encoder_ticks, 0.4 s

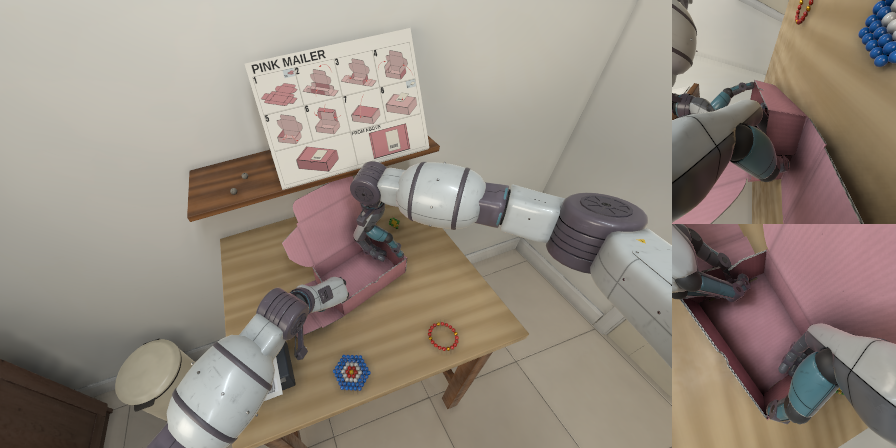R joints 105 26 -82 71 75 -90 4, 800 -137 834, -46 -45 -77, 61 47 -64, 52, tips 23 13 153, 29 83 154, 7 88 154. L joints 76 43 -61 106 52 -43 -41, 765 72 803, 61 3 -79, -8 100 -2, 0, tips 17 -49 152, 25 -67 155, 6 -66 154. Torso joints 411. Base. Camera 293 122 1551, 68 -16 -71, -33 -94 -11
3241,2346,1112,2851,2896,1024,2090,52,23,13,153,29,83,154,7,88,154,2908,2541,1353,3255,2644,1557,1577,0,17,-49,152,25,-67,155,6,-66,154,411,0,0,2048

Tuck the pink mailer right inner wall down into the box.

3241,2334,1110,2818,2911,995,2065,48,21,20,153,29,86,155,6,92,155,2907,2535,1341,3233,2653,1551,1566,0,25,-73,142,28,-46,146,6,-58,150,409,0,0,2048
